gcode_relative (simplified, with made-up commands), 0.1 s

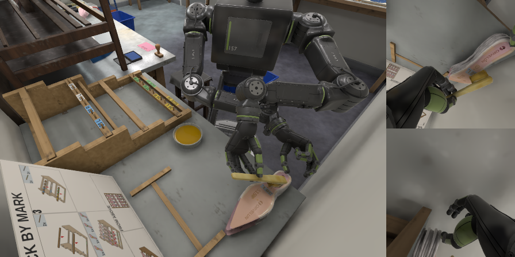R 522 253 853, 96 6 -27, -4 99 10, 40, tips 15 19 124, 23 74 125, 6 75 125, -10 40 66, -21 39 60. L 626 117 942, 84 52 -16, -13 49 86, 4, tips 13 -38 123, 21 -55 127, 4 -59 126, -12 -59 121, -28 -65 110. Base. Camera 901 40 1387, -63 -21 -75, -31 95 -1

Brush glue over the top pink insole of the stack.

T1 G91 G1 X0.0 Y0.0 Z0.0 A0.0 B0.0 C0.0 S42.2
T2 G91 G1 X-2.3 Y4.6 Z1.2 A-1.2 B-1.3 C3.5 S0.0
